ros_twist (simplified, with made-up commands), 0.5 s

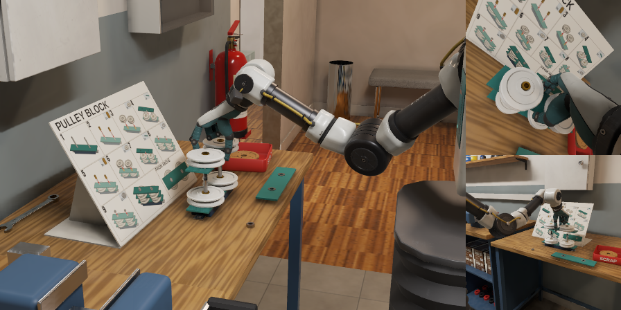R 597 -411 977, -1 0 -100, 100 -4 -1, 50, tips 15 14 125, 24 79 125, 6 79 125, -10 43 56, -22 42 51. Base. Camera 160 1001 1485, 25 -91 -33, -96 -26 0

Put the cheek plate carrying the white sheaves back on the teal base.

twist: {linear: {x: 0.003, y: -0.004, z: -0.009}, angular: {x: 0.00, y: 0.00, z: 0.00}}
gripper: {position: 0.035}
thumb: {thumb_x: 0.000, thumb_y: 0.000, thumb_z: 0.000}
index: {index_x: 0.000, index_y: 0.000, index_z: 0.000}
middle: {middle_x: 0.000, middle_y: 0.000, middle_z: 0.000}
ring: {ring_x: 0.000, ring_y: 0.000, ring_z: 0.000}
little: {little_x: 0.000, little_y: 0.000, little_z: 0.000}
cmd_vel: {linear: {x: 0.000, y: 0.000}, angular: {z: 0.000}}
